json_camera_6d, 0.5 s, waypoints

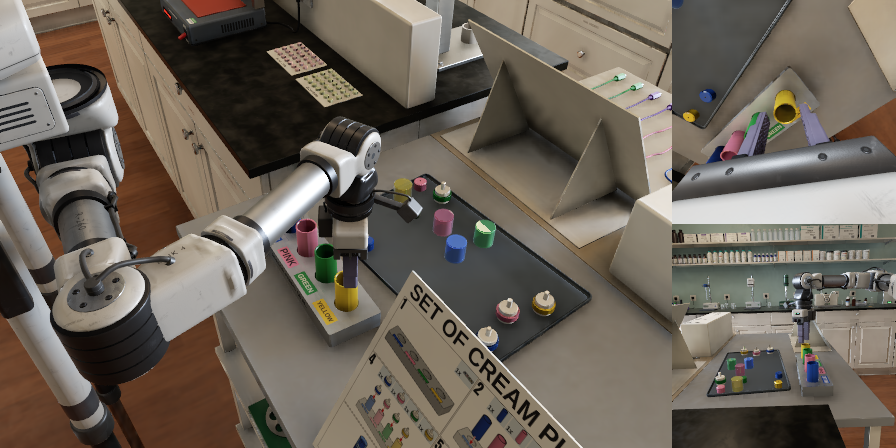R 22 66 937, 2 74 67, -1 67 -74, 43. Base. Camera 1654, -3 -74 -67
{"arm": {"position": [0.022, 0.066, 0.937], "rotation": [1.000, -0.005, -0.023, -0.013, 0.674, -0.738], "gripper": 0.043}, "base": [0.000, 0.000, 0.000]}

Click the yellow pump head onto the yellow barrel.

{"arm": {"position": [0.202, 0.050, 0.921], "rotation": [0.998, 0.031, -0.062, -0.067, 0.672, -0.737], "gripper": 0.054}, "base": [0.000, 0.000, 0.000]}
